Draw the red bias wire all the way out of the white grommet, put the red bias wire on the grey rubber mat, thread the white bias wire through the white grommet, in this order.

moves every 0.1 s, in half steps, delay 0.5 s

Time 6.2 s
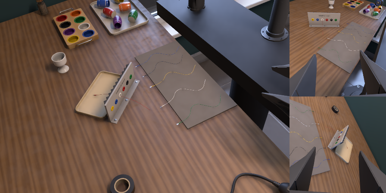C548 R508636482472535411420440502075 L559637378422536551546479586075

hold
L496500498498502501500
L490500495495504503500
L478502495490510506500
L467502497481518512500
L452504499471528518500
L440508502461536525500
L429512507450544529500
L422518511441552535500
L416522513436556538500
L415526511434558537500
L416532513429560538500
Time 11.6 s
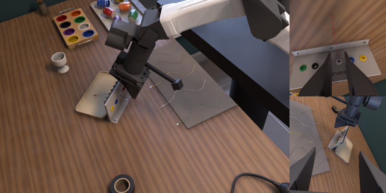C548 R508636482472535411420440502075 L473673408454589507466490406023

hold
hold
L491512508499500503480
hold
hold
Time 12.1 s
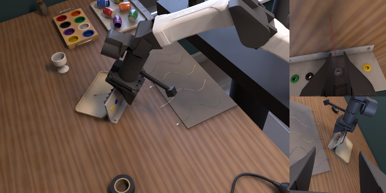C548 R508636482472535411420440502075 L469680408454588507468491406020

hold
hold
hold
hold
hold
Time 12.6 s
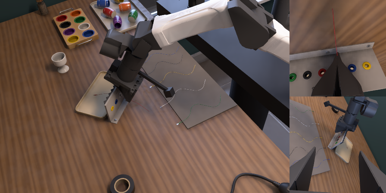C548 R508636482472535411420440502075 L468680409452587508468491406000

L503498501501500497500
L510482494500502496500
L521470489501502490500
L535460485500502486500
L551456484499502479500
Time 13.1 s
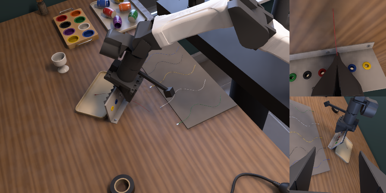C548 R508636482472535411420440502075 L468680409452587508468491406000

L565458480498502478500
L572456476499502479500
L570452472
L571456470
L567460467
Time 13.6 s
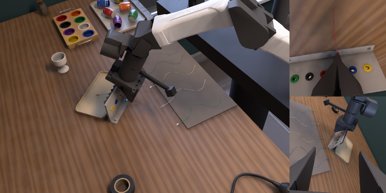C548 R508636482472535411420440502075 L471679408457590507468492406000

L559462470
L553460471
L552448474502502506500
L553438476500502504500
L548428479502502503500
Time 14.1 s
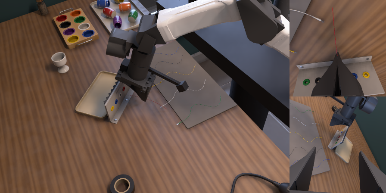C548 R508636482472535411420440502075 L484676404468595506467495406000

L545426481
L539436483
L531450485
L524468490
hold
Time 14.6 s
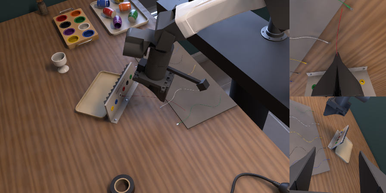C548 R508636482472535411420440502075 L496670399470595506466495406000

hold
hold
hold
hold
hold
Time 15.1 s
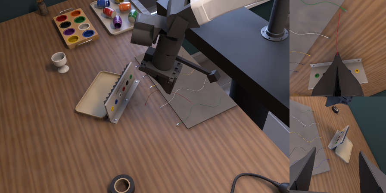C548 R508636482472535411420440502075 L500662397469595506466495406000

hold
hold
hold
hold
L508486502500496500500
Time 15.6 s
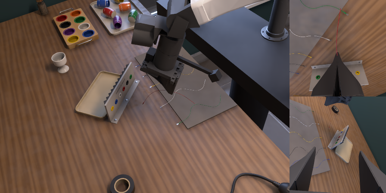C548 R508636482472535411420440502075 L501662397470595506466495406000

L513484506498490501500
L523480509498480501500
L530474514498470501500
L539468518498460501500
L543466523501452502500
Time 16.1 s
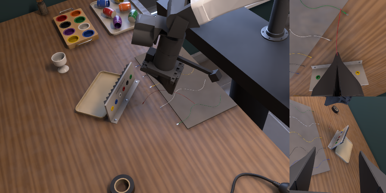C548 R508636482472535411420440502075 L501662397470595506466495406000

L544470522501446502500
L545476519500442500500
L543484516500438500500
L538490516500438500500
L538492516500438500500
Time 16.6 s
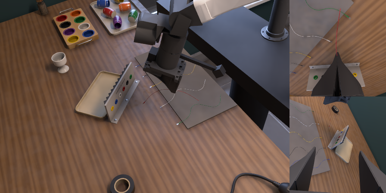C548 R508636482472535411420440502075 L504660399470595502477495403000

L537492514500438500500
L536490515498438501500
L538490516498436501500
L538492516498436501500
L541494517499436503500
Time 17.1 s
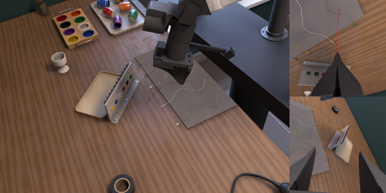C548 R508636482472535411420440502075 L510658402471595494507496400000

L542494514499436503500
L541494512499438503500
L533502515500442504500
L524516516502448506500
L520544516500460504500
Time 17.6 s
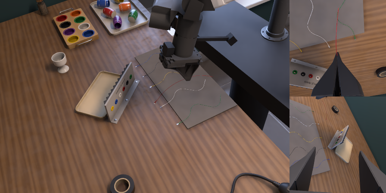C548 R508636482472535411420440502075 L515658406475596486539496408000

L518570517498470501500
L514586519
L512594523
L512598523
L512592523
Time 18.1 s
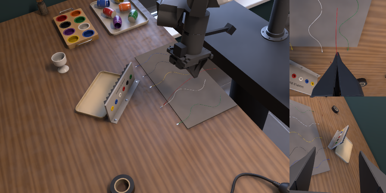C548 R508636482472535411420440502075 L520660409480596479565497424000

L505576518
L497562514499496506500
L492548510
L493538507499498506524
hold
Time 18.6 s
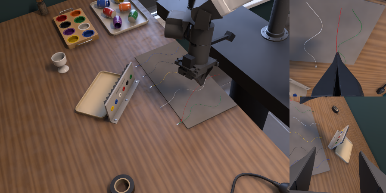C548 R508636482472535411420440502075 L526676412484596477572495431000

L501520502498498501500
L501516502
hold
hold
L504514500
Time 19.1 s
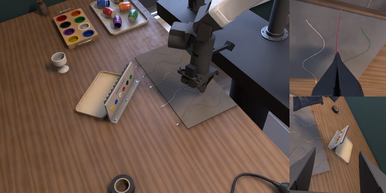C548 R508636482472535411420440502075 L526683414482596477573497432012

hold
hold
hold
hold
L501494497498500501500
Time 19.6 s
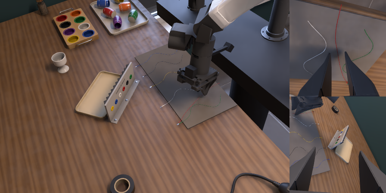C548 R508636482472535411420440502075 L526683415482596477573498432024

L496474498499500503500
L490450495499502506500
L481430493500504507500
L458428489502508506500
L432442482502516506503
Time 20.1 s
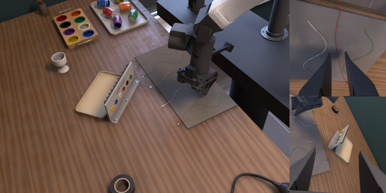C548 R508636482472535411420440502075 L526683414482596477573498432024

L402472472500522507500
L381502464499528506500
L381530464498532504500
L385538468498532504500
L405528477499530506500
